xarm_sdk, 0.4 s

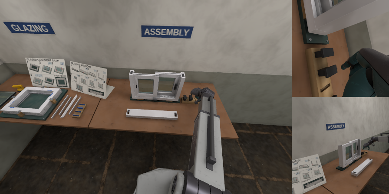R 746 -202 115, 23 -38 -90, 84 54 -1, 50, tips 15 0 122, 16 94 121, 6 36 87, -8 31 78, -18 32 70. Base. Head 5 48. Camera 33 177 873, 67 6 -74, 9 -100 0
arm.set_servo_cartesian([745.6, -202.0, 115.2, -179.5, 26.3, 122.7])
arm.set_gripper_position(456)
arm.move_thumb(15.2, 0.2, 122.2)
arm.move_index(15.8, 94.3, 121.3)
arm.move_middle(6.1, 36.1, 86.6)
arm.move_ring(-8.4, 31.5, 78.5)
arm.move_little(-17.9, 32.0, 70.2)
base.move(0.0, 0.0, 0.0)
head.move(4.9, 48.0)

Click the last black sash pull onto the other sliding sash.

arm.set_servo_cartesian([776.2, -246.6, 103.8, -183.2, 15.3, 108.6])
arm.set_gripper_position(461)
arm.move_thumb(15.4, -0.2, 122.6)
arm.move_index(15.8, 94.4, 121.3)
arm.move_middle(6.1, 36.6, 87.3)
arm.move_ring(-8.4, 31.4, 78.3)
arm.move_little(-17.4, 32.2, 70.5)
base.move(0.1, 0.0, 0.0)
